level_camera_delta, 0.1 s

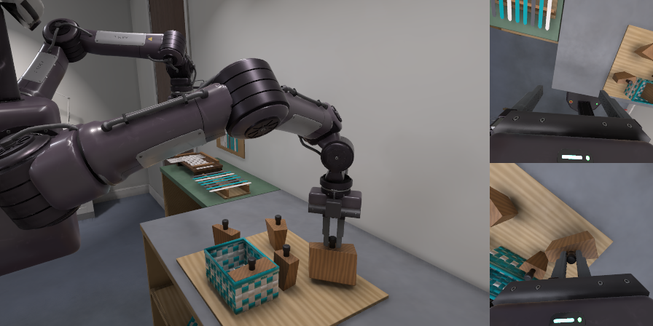R 194 392 697, 0 100 0, 94 0 -33, 17. L -196 205 1050, 0 100 0, 61 0 -79, 110. Base. Camera 508, -1 28 96, 100 2 0

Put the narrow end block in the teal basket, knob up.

R495453501500492501483 L499500500500500500500 B500500500
